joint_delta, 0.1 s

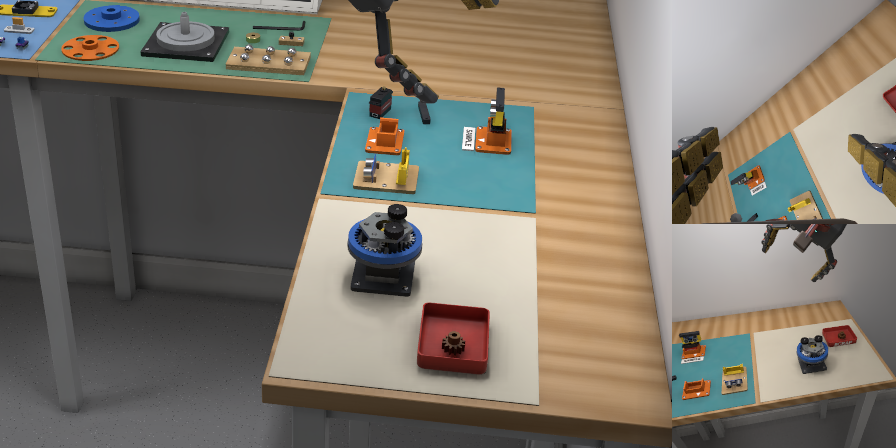R joints -20 13 40 74 0 11 56, 786 271 300, 63 22 -75, -39 -74 -55, 126. Torso joints 325. Camera 754 -922 849, -7 83 -56, 99 10 2

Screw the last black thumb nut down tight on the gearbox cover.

R500480523513482415517506
